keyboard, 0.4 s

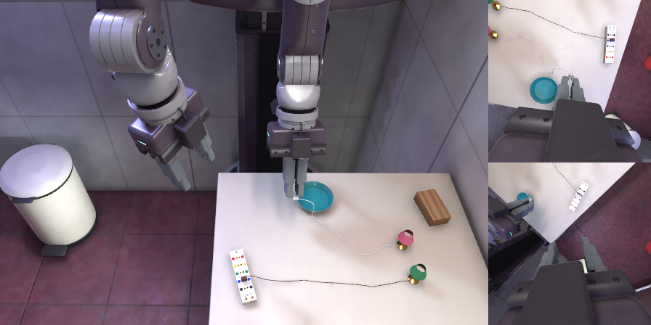R -79 470 398, 20 98 5, -56 15 -81, 49. L 87 611 464, 0 90 -43, -99 -4 -9, 9. Camera 703, 0 76 65, 100 1 0

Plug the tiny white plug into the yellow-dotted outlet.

R> d37 f19 s4 k1 q15 l3 x12 L> a16 r8 s14 k12 l7 x9
